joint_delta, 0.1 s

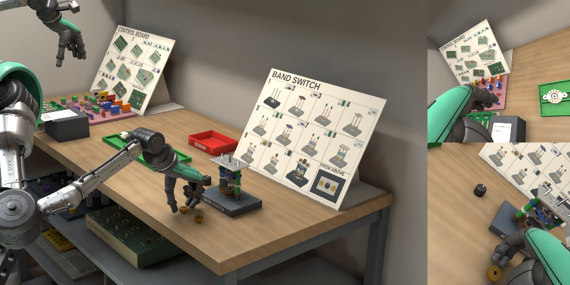R joints -42 25 69 130 58 -73 6, 241 -558 863, 0 1 -100, 87 -49 0, 31, tips 15 24 125, 24 69 125, 7 70 125, -10 41 63, -22 40 56. L joints 121 13 -81 90 -105 95 -105, 506 -67 1127, 0 0 -100, -100 0 0, 96, tips 15 12 123, 21 -106 124, 4 -106 125, -13 -107 122, -28 -104 102. Torso joints 211. Base. Camera -989 -1151 1525, 87 36 -34, 39 -92 1

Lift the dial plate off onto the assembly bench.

R501524546511531456514528t500483500i500517500m499516500r500500503l500500502 B500500500
